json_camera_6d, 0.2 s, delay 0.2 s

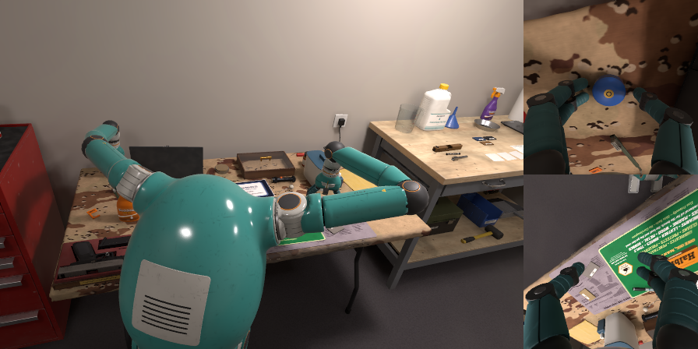R 227 119 1240, -9 84 54, -97 -20 16, 76, tips 0 -47 146, 12 46 147, -12 46 147. L -698 -10 1597, -11 83 54, 99 4 13, 64, tips 0 41 146, 12 -40 146, -12 -40 147. Base. Camera 943, 9 -83 -54
{"right": {"position": [0.227, 0.119, 1.240], "rotation": [-0.240, 0.510, -0.826, -0.967, -0.202, 0.156], "gripper": 0.076, "thumb": [0.000, -0.047, 0.146], "index": [0.012, 0.046, 0.147], "middle": [-0.012, 0.046, 0.147]}, "left": {"position": [-0.698, -0.010, 1.597], "rotation": [-0.088, -0.550, 0.830, 0.991, 0.040, 0.131], "gripper": 0.064, "thumb": [0.000, 0.041, 0.146], "index": [0.012, -0.040, 0.146], "middle": [-0.012, -0.040, 0.147]}, "base": [0.000, 0.000, 0.000]}

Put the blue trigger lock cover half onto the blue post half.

{"right": {"position": [0.227, 0.119, 1.240], "rotation": [-0.240, 0.509, -0.826, -0.967, -0.202, 0.156], "gripper": 0.076, "thumb": [0.000, -0.047, 0.145], "index": [0.012, 0.045, 0.147], "middle": [-0.012, 0.046, 0.147]}, "left": {"position": [-0.699, -0.008, 1.598], "rotation": [-0.088, -0.551, 0.830, 0.990, 0.041, 0.133], "gripper": 0.048, "thumb": [0.000, 0.031, 0.146], "index": [0.012, -0.030, 0.146], "middle": [-0.012, -0.030, 0.147]}, "base": [0.000, 0.000, 0.000]}
